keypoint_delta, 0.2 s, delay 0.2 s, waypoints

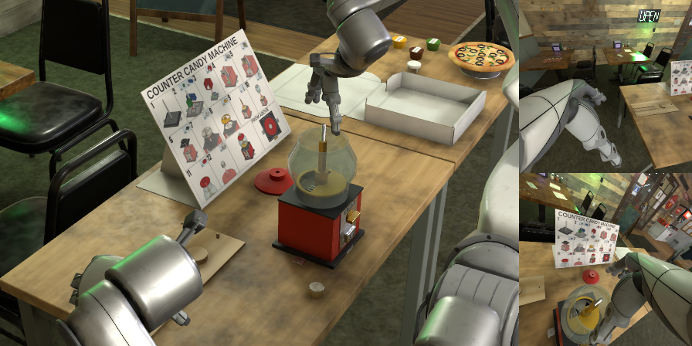R 119 776 1432, -11 99 -2, -23 0 97, 104, tips 8 -16 130, 24 116 133, 7 119 132, -12 119 128. L -154 700 798, 22 84 50, 91 0 -40, 104, tips 9 10 133, 25 -112 135, 6 -113 135, -11 -113 131. Base. Camera 1092, 0 54 84, 100 0 0

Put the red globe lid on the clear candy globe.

R495490515499500505501500495t501509504i500487502m500491503r500490503 L501500500t500500500m500500500 B500500500
